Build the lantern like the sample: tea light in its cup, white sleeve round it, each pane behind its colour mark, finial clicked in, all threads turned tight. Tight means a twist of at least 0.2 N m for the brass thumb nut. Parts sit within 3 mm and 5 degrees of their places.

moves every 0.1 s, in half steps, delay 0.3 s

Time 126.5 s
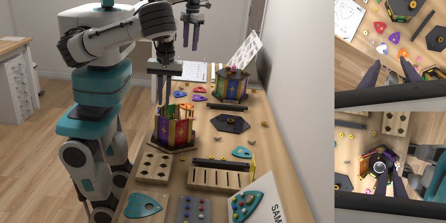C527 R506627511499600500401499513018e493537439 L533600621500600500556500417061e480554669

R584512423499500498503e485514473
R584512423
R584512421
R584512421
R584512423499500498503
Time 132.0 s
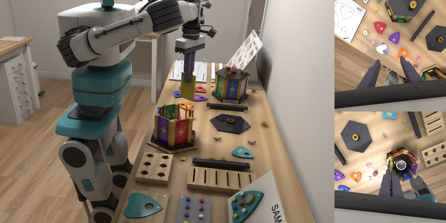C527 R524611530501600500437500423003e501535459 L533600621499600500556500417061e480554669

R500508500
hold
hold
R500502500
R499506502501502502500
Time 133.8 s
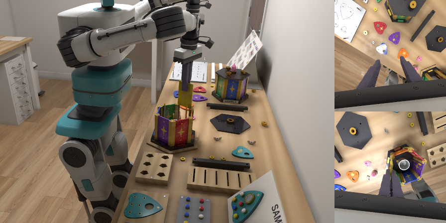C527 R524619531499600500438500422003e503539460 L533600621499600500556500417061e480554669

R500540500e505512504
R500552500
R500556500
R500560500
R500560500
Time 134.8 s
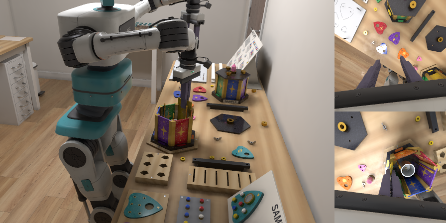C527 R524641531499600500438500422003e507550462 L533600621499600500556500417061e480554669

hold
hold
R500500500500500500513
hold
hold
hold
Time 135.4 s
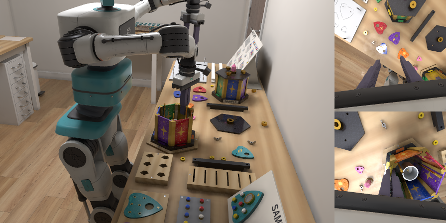C527 R523646531499600500438500422003e507552463 L533600621499600500556500417061e480554669

R500496500 L501502496500498500500
R500476500 L511514484500492500500
R500454500 L522528467500484500497
R501436498 L537544446500472500500
R499426498e488456492 L548558429500462500500
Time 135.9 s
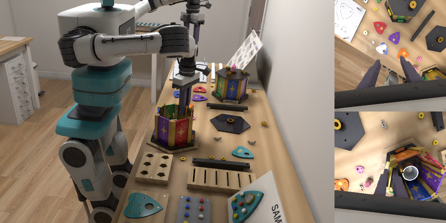C527 R523645531499600500438500422016e507551462 L533601620500600500557500418061e481554668

R498434485 L555566420500460500500
R493450469 L556568419499458498500
R485462437 L556568417499456498500
R479466410 L556566417499456498497e576490429
R477468395 L556568417499458498500
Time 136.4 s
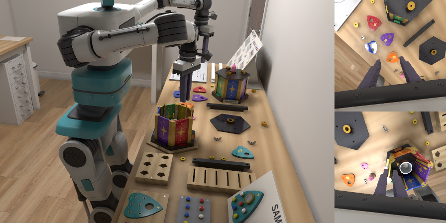C527 R523628529500600500438500422016e503542457 L545615603498600501579502439058e498547657

R474472390 L558568417499458498500
R475472388e429492404 L558568417499458498500
R475472388e421496410 L558568417499458498497
R473474388e416504417 L556566417499456498500
R473474388e411512421 L556566419499456498500
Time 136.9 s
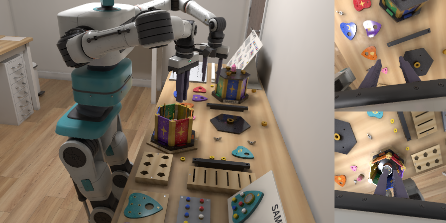C527 R517619504500600501438501422016e488538431 L560634581499600500597502475055e518548636

R475472388e408518431 L555564420499460498500
R475474388e406524438 L551560428499462498500
R475474388e407526449 L539544445499470498500
R476472386 L528528462499480498500
R473472388 L516514482
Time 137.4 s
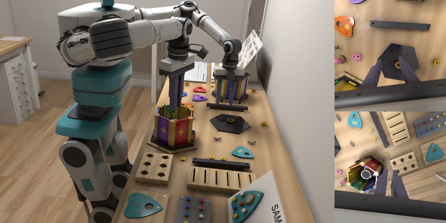C527 R510611473500600501438501422016e463542410 L575652559499600500599501513052e529560609

R475472388496500499500
R476474391
R479476402
R483482424
R490488449
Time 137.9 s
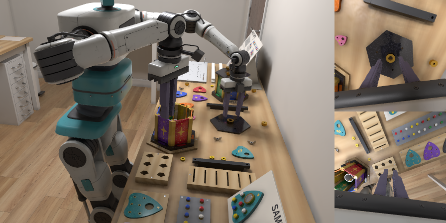C527 R503604444501600501438501421016e440553402 L580658553499600500597501526052e530564603

R497494474
hold
R501500498
hold
L500502500
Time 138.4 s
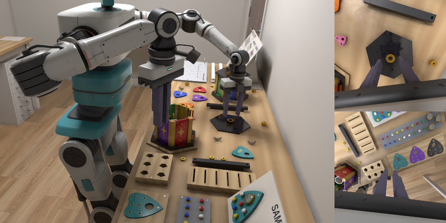C527 R500600429500600500438500422016e434556401 L580657553500600499597500525052e530563603

L500522500
L502542501500500500490
L500544500
L500534500
L500518500
hold
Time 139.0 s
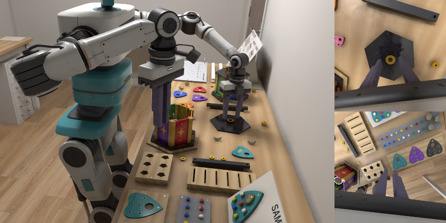C527 R500600429500600500438500422016e434556401 L580663553500600499597501526052e530568601

L500500500
L500500500500500500479
L500500500
hold
hold
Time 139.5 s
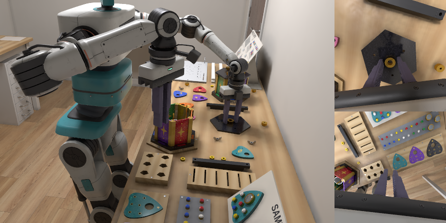C527 R500600429500600500438500422016e434556401 L580667553500600499597500525033e530569601

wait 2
L500478500
L500450500
L502416499500502500500
L498394499500506500500
L490388497500510500500
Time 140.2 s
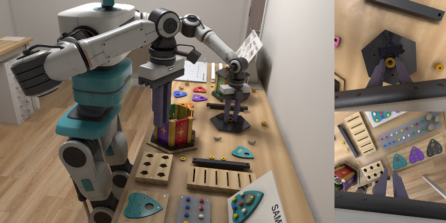C527 R500600429500600500438500422016e434556401 L580662553500600499597500526031e530566602

L478396491500514500500e491434516
L454416480502516501500
L428436470502516501500
L408458460499514502500
L396472456499514502500
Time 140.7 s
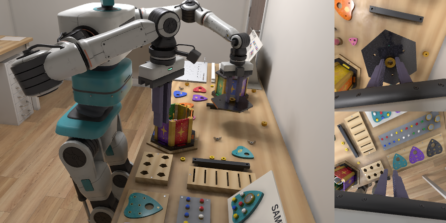C527 R500600429500600500438500422016e434556401 L575635551500600500599500515031e528550607

L392480455499514502500
L393480453499514502500
L391480453499514502500
L391480453499514502500e492468471
L393480453500514500500
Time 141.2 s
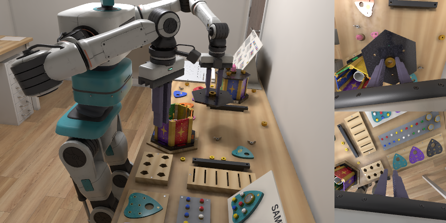C527 R500600429500600500438500422016e434556401 L548627539500600500600500502032e526541609

L397482455500514500500
L411492461499512502500
L431504471499510502500
L459516484499506502500
L483522493
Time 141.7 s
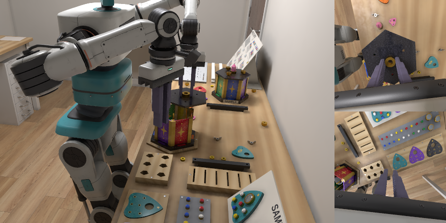C527 R500600429500600500438500422016e434556401 L520623527501600500599499489031e524534599

L496516499
hold
hold
hold
L499498489
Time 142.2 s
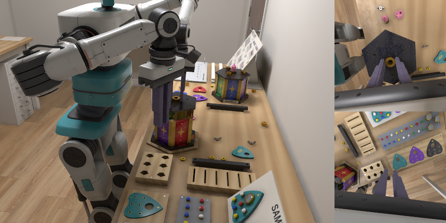C527 R500600429500600500438500422016e434556401 L514627525500600500599500487031e524535596

L497500480
L497502476
L497502476500502500500
L499500477
L499500481
L500500487
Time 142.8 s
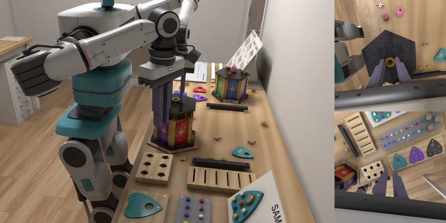C527 R500600429500600500438500422016e434556401 L514627521500600500599500487031e525536591

L499498496
hold
hold
hold
L500500500
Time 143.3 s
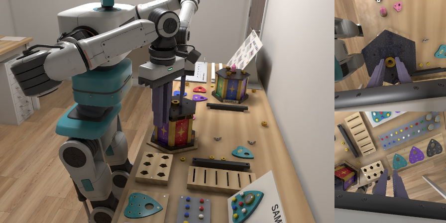C527 R500600429500600500438500422016e434556401 L513627517500600500599500486031e524536588

L499502502
L498504501
L498506499
L500510500
L500510500
L500510500
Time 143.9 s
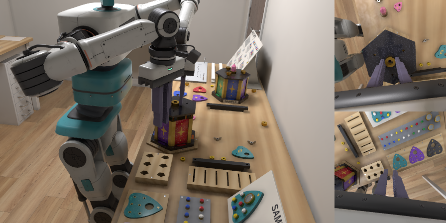C527 R500600429500600500438500422016e434556401 L513628518500600500599500486031e525537588

L500508500
L500508500
L500508500
L498510499e499498496
L498508499
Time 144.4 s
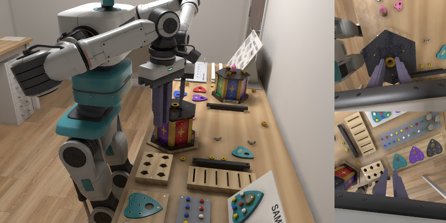C527 R500600429500600500438500422016e434556401 L513631518500600500599500486031e525538588

L500504500
hold
hold
hold
L500502500500500500514
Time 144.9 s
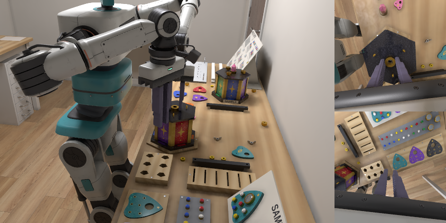C527 R500600429500600500438500422016e434556401 L513633518500600500599500486031e525538587

hold
hold
hold
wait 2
L500488500
L500468500
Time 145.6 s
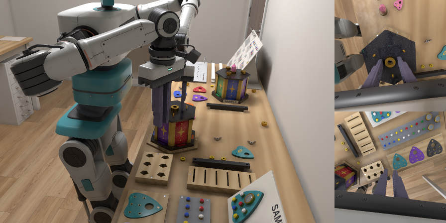C527 R500600429500600500438500422016e434556401 L513634518500600500599500486045e525538587

L501456502
L499460510
L503476526500498500500
L507502552502496501500
L510524578502494501500
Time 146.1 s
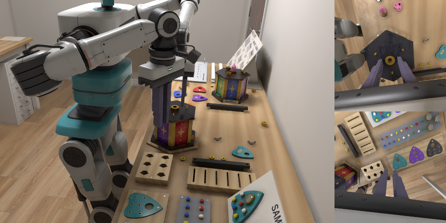C527 R500600429500600500438500422016e434556401 L513627518500600499599500486045e524535589

L513540598500492500500
L512548606500490500497e495512594
L512552608500490500500e488516595
L511554603502492501500e486522590
L511558595502492501500e485530579
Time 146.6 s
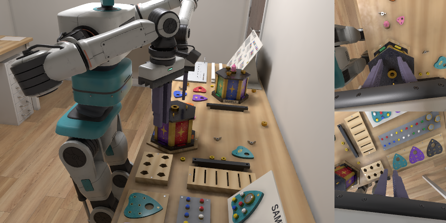C527 R500600429500600500438500422016e434556401 L516631537500600499600500491045e524536609

L509558576502494501500e489530559
L503550545502496501500
L503534518
L503516505
hold
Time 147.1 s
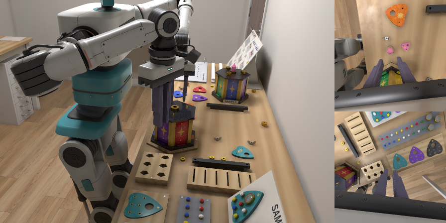C527 R500600429500600500438500422016e434556401 L518646561499600500600501498042e521544628

hold
L500504500500486500500
L501508498500472500500
L502514499500460500500
L502518499501454498500
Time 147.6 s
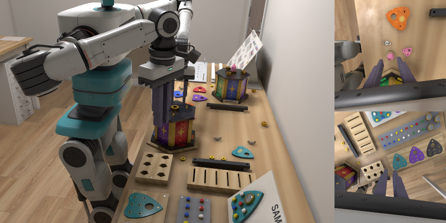C527 R500600429500600500438500422016e434556401 L519649562499600500600501500042e521545628

L500522500501460498500
L500526500500474500500
L500536500e507540504
L500546500500498500491
L500542500
